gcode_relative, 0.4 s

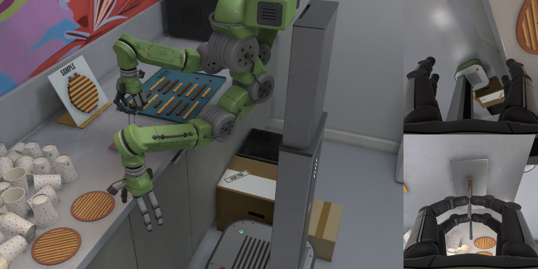R 495 155 127, 4 5 -100, -100 3 -4, 1, tips 18 -10 130, 18 7 130, -18 7 130, -18 -8 130. L 251 518 43, 0 0 -100, 87 -50 0, 126, tips 18 74 147, 18 -74 147, -18 -74 147, -18 74 147. Base. Camera -308 1288 940, 34 -75 -56, -92 -40 -3

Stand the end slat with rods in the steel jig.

T1 G91 G1 X4.2 Y4.0 Z-1.0 A-2.0 B1.8 C0.5 S0.0
